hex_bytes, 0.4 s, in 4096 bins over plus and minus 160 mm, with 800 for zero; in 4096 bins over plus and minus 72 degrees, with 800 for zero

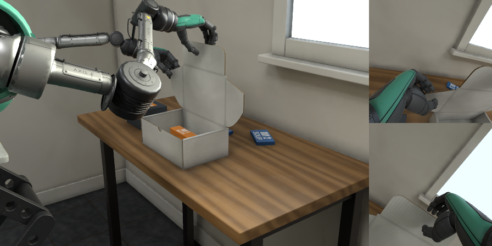R 46 201 1258, 44 85 29, 71 -53 46, 34, tips 15 22 124, 21 72 125, 4 71 125, -13 72 122, -28 75 109. L -47 310 1405, 56 61 -55, -70 0 -71, 18, tips 15 -30 124, 21 -63 125, 4 -64 125, -12 -62 122, -27 -65 109. Base. Camera 1298, -1 33 94, 100 2 0

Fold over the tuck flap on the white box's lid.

7FE7A18867F97FE800A5580080080080080080080080080080080080080080080082A813838800800800F038027BA80080085980080085A8017FF8657FC7FE858801800800800
